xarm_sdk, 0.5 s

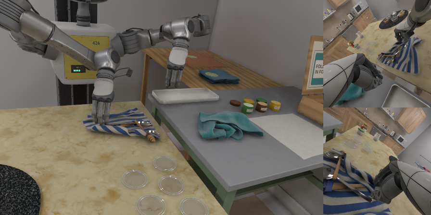R 557 -42 797, 12 -6 -99, 88 -45 14, 22, tips 15 32 134, 24 69 136, 6 70 135, -11 70 131. L 530 235 906, -8 5 -100, -82 57 9, 0, tips 18 -47 133, 26 -57 136, 6 -55 134, -11 -55 131. Base. Camera 1307 -285 1245, -76 48 -44, 48 87 13
right.set_servo_cartesian([556.8, -41.8, 796.6, 172.1, -0.1, 62.7])
right.set_gripper_position(178)
right.move_thumb(15.5, 31.8, 134.2)
right.move_index(24.4, 69.2, 135.7)
right.move_middle(6.0, 70.1, 135.1)
right.move_ring(-11.2, 70.0, 131.2)
left.set_servo_cartesian([530.1, 235.3, 906.1, 174.8, -0.4, -124.9])
left.set_gripper_position(0)
left.move_thumb(18.1, -47.0, 132.8)
left.move_index(25.8, -56.9, 136.1)
left.move_middle(6.0, -54.9, 134.3)
left.move_ring(-11.2, -55.0, 131.4)
base.move(0.0, 0.0, 0.0)

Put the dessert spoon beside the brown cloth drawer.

right.set_servo_cartesian([555.3, -41.2, 779.3, 172.1, -0.1, 62.8])
right.move_thumb(15.3, 32.0, 134.2)
right.move_middle(6.0, 70.2, 135.1)
right.move_ring(-11.2, 70.2, 131.1)
left.set_servo_cartesian([530.0, 235.1, 906.0, 174.8, -0.4, -124.9])
left.move_thumb(18.4, -47.6, 133.3)
left.move_index(24.5, -53.7, 135.4)
left.move_middle(6.0, -54.8, 134.2)
left.move_ring(-11.2, -55.1, 131.4)
